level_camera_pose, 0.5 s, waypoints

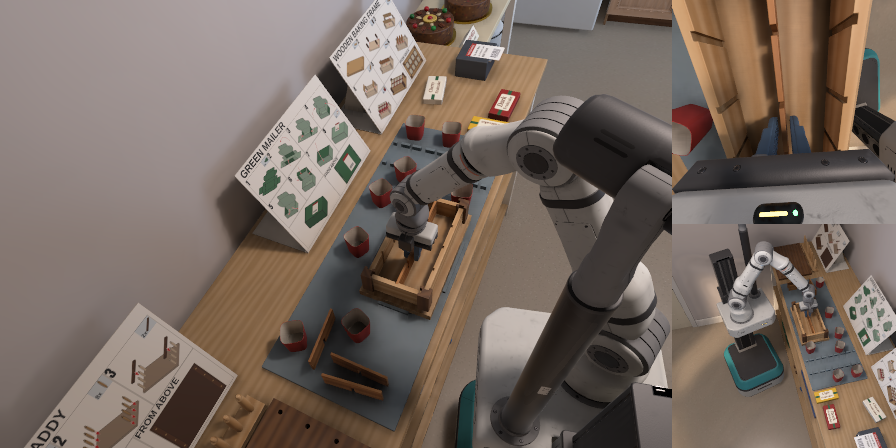R 45 966 628, -1 100 0, 89 0 -45, 15. Base. Camera 1033, -12 79 61, 99 15 0
R511741407499600500589500455015 B500500500

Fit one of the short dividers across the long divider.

R510725402499600500589501455015
